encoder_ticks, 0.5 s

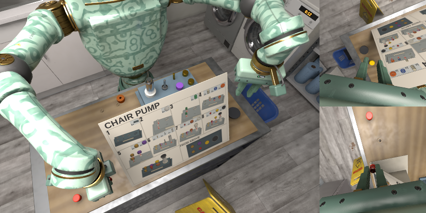R joints 114 26 -117 56 143 -99 144, 625 -257 172, 1 0 -100, -100 -2 -1, 16. L joints 105 33 -77 73 143 -137 58, 571 233 255, 0 -1 -100, -55 -84 1, 24. Torso joints 319. Base. Camera 754 -124 729, -45 17 -87, 40 91 -3
3345,2345,719,2690,3675,925,3690,16,3238,2427,1167,2876,3669,495,2712,24,319,0,0,2048

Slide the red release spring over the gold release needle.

3477,2321,757,2708,3818,735,3724,13,3238,2428,1167,2877,3669,495,2712,24,319,0,0,2048
